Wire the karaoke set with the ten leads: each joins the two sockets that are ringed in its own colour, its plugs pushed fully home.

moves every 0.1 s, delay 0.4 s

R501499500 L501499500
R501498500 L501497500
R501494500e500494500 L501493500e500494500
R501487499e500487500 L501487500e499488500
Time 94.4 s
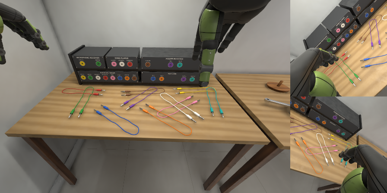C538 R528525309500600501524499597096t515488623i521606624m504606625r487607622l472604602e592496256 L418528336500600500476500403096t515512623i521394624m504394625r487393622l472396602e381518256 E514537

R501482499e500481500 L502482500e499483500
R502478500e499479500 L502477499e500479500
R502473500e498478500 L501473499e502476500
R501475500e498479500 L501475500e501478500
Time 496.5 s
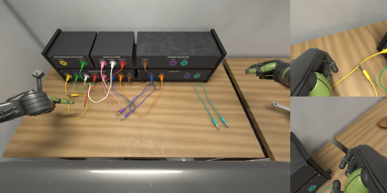C558 R608594344448565555581517556014t517526606i517567608m506543574r490540566l478539559e635547231 L397628323515585550598483500062t500522616i517433608m506456574r490460566l479461560e368556248 E500558

hold
hold
hold
Lt505493504i499492507
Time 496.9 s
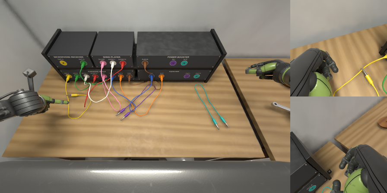C558 R608594344448565555581517556014t517526606i517567608m506543574r490540566l478539559e635547231 L394626321515585550598483499062t500522616i517433608m506456574r490460566l479461560e367553243 E500558

Lt509485508i497477517
Lt514491506i498463515
Lt511496503
hold
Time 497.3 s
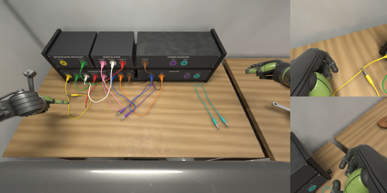C558 R608594344448565555581517556014t517526606i517567608m506543574r490540566l478539559e635547231 L394626321515585550598483499062t500522617i517433608m506456574r490460566l479461560e367553243 E500558

Li501497499
hold
hold
hold
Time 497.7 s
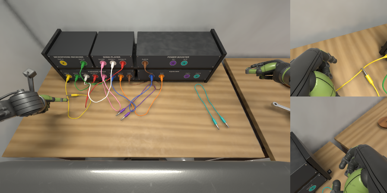C559 R608594344448565555581517556014t517526606i517567608m506543574r490540566l478539559e635547231 L394627321515585550598483499071t514511623i515396624m506456574r490460566l479461560e367553243 E500558

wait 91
L499502503500504501500t500492501i500504501
L498505507500510501500t500484500i499512501
L496510512499518502500t500484499i500512501
L494513517499524503500t500487493
L493515520499528504500t500488486i500508491
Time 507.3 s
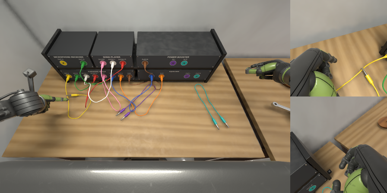C558 R608594344448565555581517556014t517526606i517567608m506543574r490540566l478539559e635547231 L394626321515585550598483499071t515512623i515396624m506456574r490460566l479461560e367553243 E500558

L492516521500530504500t501489485i500510486
L491515523501531504500t502488489i501511483
L490514523501531505500t501488495i501509489
L491515522501531504500t501492498i502510495
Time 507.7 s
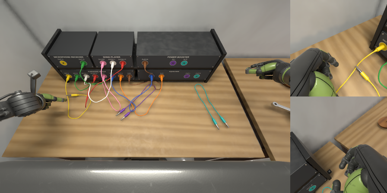C558 R608594344448565555581517556014t517526606i517567608m506543574r490540566l478539559e635547231 L393631326524586544596486475047t515495622i515409626m506456574r490460566l479461560e367553242 E500558

L494516521501529503500t500495499i501510499
L496511516502521503500t500500499i501505499
L498506510502514503500t500501500i500504500e501501512
L499504506501510502500t500501500e502500511
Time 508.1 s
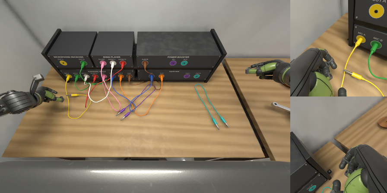C558 R608594344448565555581517556014t517526606i517567608m506543574r490540566l478539559e635547231 L390638335536588530575491435026t517480607i516423609m506456574r490460566l479461560e368554244 E500558

L500504506501509501500t500498500
L499506504500509501500t500496499i501505498m500500499r500500499l500500499
L499505505501509501500t500498500i500500499m500500501r501500500
L499505506501509501500i500499500m500500501r500500501
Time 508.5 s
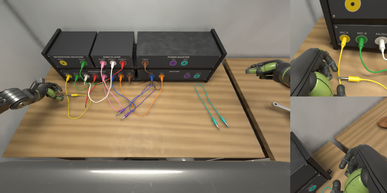C559 R608594344448566555581517556014t517526606i517567608m506543574r490540566l478539559e635547231 L388644342541590518550495413018t517476606i517431608m506456574r490460566l479461560e369557250 E500558

L499505507501509502500r500500501
L499506507501510502500
L499506506501511502500
L500506506501511501500
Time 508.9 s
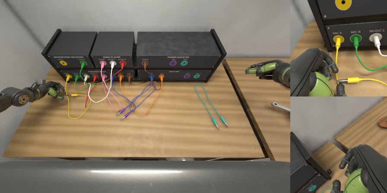C559 R608594344448565555581517556014t517526606i517567608m506543574r490540566l478539559e635547231 L388647344542590513538496407013t517474606i518435607m506456573r490460566l478461559e369558254 E500558

L500506506502511501500
L500506506502511501500
L500505506501510501500
L501503504501507501500
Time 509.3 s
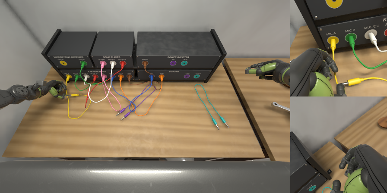C559 R608594344448565555581517556014t517526606i517567608m506543574r490540566l478539559e635547231 L388650347541591508524498403015t517474606i517432608m506456575r490460567l478461559e371563258 E500558

hold
hold
L504502501
L508504501499501500500
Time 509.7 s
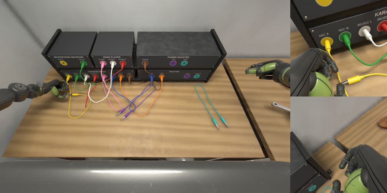C559 R608594344448565555581517556014t517526606i517567608m506543574r490540566l478539559e635547231 L388653350541591503508500400015t517474606i517433608m506456575r490460567l478461559e373569261 E500558

L515507501499503500500
L522512502498505500500
L525515502497506500500
L526518503
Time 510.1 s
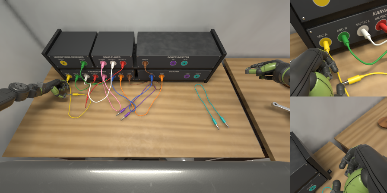C558 R608594344448565555581517556014t517526606i517567608m506543574r490540566l478539559e635547231 L388653351541591503506501400015t517474606i517433607m506456575r490460567l478461559e374570261 E500558

L524521503496506500500i500501500
L520521501i500503500
L514517502i500503500
L503509500
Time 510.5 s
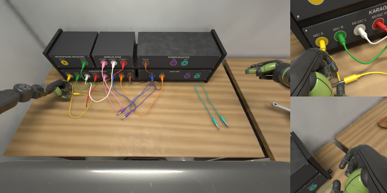C558 R608594344448565555581517556014t517526606i517567608m506543574r490540566l478539559e636547232 L391655352540591505505503400016t517474606i517431608m506456575r490460567l478461559e375572263 E500558

L503508497i499497504
Li498495504
Li498495505
Li498494505
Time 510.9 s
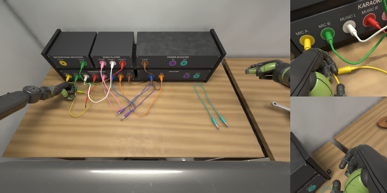C559 R608594344448565555581517556014t517526606i517567608m506543574r490540566l478539559e635547231 L395660352541591503502502400013t517474606i518436605m506456574r490460567l478461559e376576264 E500558

Lt501495500i500501504
Li500502503
hold
Lt500497500i500503502
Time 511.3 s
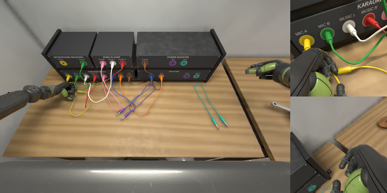C558 R608594344448565555581517556014t517526606i517567608m506543574r490540566l478539559e635547231 L396660352541591502501502400013t517474606i518435605m506456574r490460567l478461559e377576265 E500558

Lt500498500
Lt500498500
Lt500497500i500503502
Lt500497500
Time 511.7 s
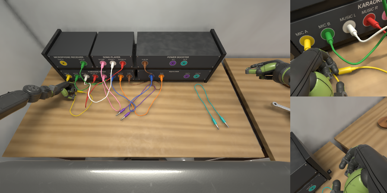C558 R608594344448565555581517556014t517526606i517567608m506543574r490540566l478539559e635547231 L396660352541591502501502400008t518470606i518437606m506456574r490460567l478461559e377576265 E500558

Lt500497500i500502502
Lt500497500i500502502
Li500502503
Lt500498500i500502503
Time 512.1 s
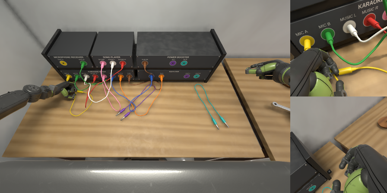C558 R608594344448565555581517556014t517526606i517567608m506543574r490540566l478539559e635547231 L396661352541591501501501400004t518467607i519440606m506456574r490460567l478461559e377576265 E500558

Lt500497499i500502502
Lt500497500i500503502
Lt500496500i500503501
Lt500496500i500503501
